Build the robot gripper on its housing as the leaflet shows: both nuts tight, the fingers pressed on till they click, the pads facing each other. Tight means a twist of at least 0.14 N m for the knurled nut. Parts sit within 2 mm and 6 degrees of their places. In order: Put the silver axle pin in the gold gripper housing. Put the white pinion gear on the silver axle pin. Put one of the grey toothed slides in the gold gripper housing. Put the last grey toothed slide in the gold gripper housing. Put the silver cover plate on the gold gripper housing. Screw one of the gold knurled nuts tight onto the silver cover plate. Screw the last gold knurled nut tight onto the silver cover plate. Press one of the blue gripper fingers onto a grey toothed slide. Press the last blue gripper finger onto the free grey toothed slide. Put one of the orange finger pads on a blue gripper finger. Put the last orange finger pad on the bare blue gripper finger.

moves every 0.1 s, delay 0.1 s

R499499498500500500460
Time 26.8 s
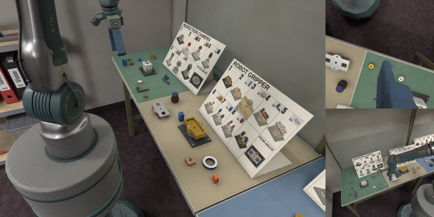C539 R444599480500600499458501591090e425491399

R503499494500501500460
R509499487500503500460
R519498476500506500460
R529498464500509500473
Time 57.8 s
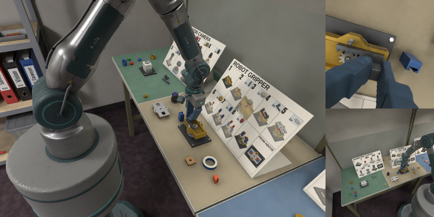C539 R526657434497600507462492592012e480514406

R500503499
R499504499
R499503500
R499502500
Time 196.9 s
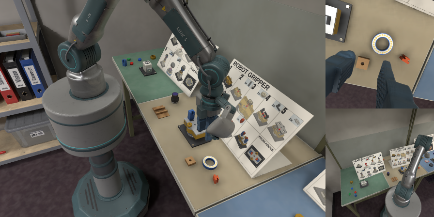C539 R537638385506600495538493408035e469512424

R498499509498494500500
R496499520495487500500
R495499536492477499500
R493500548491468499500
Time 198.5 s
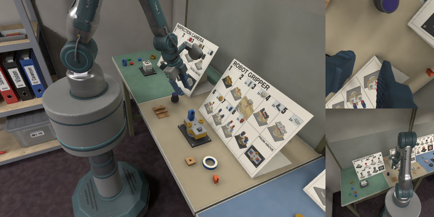C539 R522642475539591513550467580035e456498461

R473510566499457496500
R470509565498457496500
R467508563498456496500
R464507561498456496500
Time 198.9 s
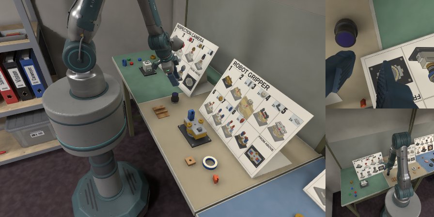C539 R513645499532590529499469595035e457499468

R461506558499457496500
R458506556500457495500
R455506553501457495500
R454506552502457495500
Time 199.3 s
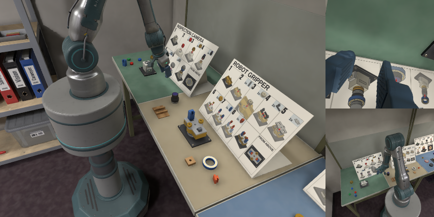C539 R496648523515589542441474576035e457501478

R453506551503457496500
R452506550504457496500
R450505548505458495500
R449505546507458495500
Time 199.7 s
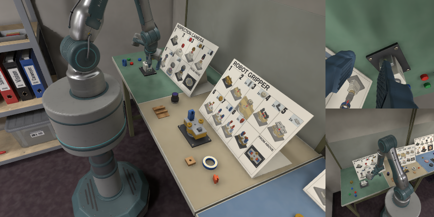C539 R476651544493588548406478526035e456504491

R448505545508457496500
R449506545509457497500
R449506545510457497500
R450506543511458496500
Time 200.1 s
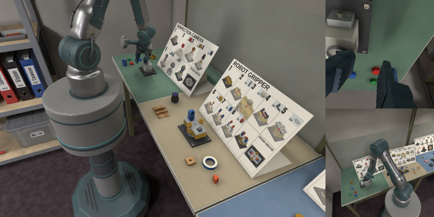C539 R454653563468584545408485464035e454510505

R453506539511462497500
R459505533510467498500
R471503524508475498500
R482501516506484499500
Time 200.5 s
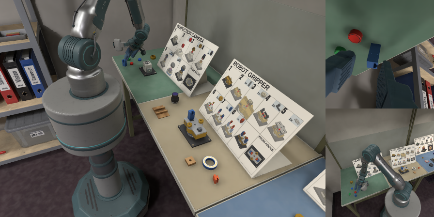C539 R435656578450580534440496420035e449518519

R492500509503492500500
hold
hold
R500498499501501500500
